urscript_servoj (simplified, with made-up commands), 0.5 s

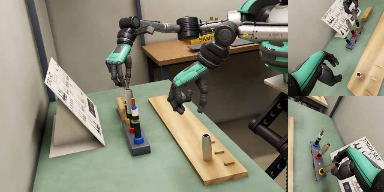R joints 92 29 -69 67 86 -69 -10, 648 -86 174, -1 1 -100, 70 71 0, 17, tips 15 30 124, 23 61 125, 6 62 125, -10 43 56, -22 42 51. L joints 125 74 -110 106 98 -58 1, 523 289 179, 0 1 -100, -87 50 1, 34, tips 15 -22 124, 24 -71 125, 6 -71 125, -10 -40 66, -21 -39 59. Torso joints 249. Base. Camera 774 1106 519, -15 -93 -32, -97 20 -12
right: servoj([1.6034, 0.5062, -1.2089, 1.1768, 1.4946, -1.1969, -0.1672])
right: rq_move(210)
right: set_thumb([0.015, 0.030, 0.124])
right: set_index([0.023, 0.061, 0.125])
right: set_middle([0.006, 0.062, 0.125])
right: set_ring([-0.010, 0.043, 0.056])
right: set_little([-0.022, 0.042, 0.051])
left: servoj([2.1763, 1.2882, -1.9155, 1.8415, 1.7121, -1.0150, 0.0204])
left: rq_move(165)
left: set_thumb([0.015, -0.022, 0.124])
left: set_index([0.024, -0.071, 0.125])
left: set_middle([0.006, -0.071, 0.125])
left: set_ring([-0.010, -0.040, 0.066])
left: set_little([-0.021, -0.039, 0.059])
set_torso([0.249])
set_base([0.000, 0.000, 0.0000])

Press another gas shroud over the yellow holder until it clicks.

right: servoj([1.5966, 0.5388, -1.2426, 1.2665, 1.3841, -1.1624, 0.0664])
right: rq_move(250)
right: set_thumb([0.017, 0.053, 0.116])
right: set_index([0.021, 0.049, 0.121])
right: set_middle([0.005, 0.050, 0.120])
right: set_ring([-0.010, 0.043, 0.055])
right: set_little([-0.021, 0.041, 0.052])
left: servoj([2.1767, 1.2892, -1.9154, 1.8429, 1.7118, -1.0154, 0.0209])
left: rq_move(164)
left: set_index([0.024, -0.072, 0.125])
left: set_ring([-0.010, -0.041, 0.065])
left: set_little([-0.022, -0.039, 0.059])
set_base([0.000, 0.000, -0.0001])
